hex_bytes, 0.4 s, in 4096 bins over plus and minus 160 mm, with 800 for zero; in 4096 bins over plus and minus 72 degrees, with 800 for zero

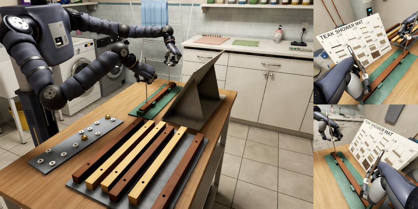R -55 396 999, -3 92 39, 100 0 6, 7, tips 18 30 106, 18 61 108, 6 44 65, -10 42 58, -21 41 53. L 69 396 1244, -28 92 -27, -69 0 73, 6, tips 18 -31 107, 18 -61 108, 6 -45 62, -10 -42 56, -22 -42 51. Base. Camera 550, -1 46 89, 100 1 0

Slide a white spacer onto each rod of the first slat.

6AD7FFB22800800800F4F8008008008008008008008008008008008008008008006AD800B2C800800800FFF800800800800800800800800800800800800800800800800800800
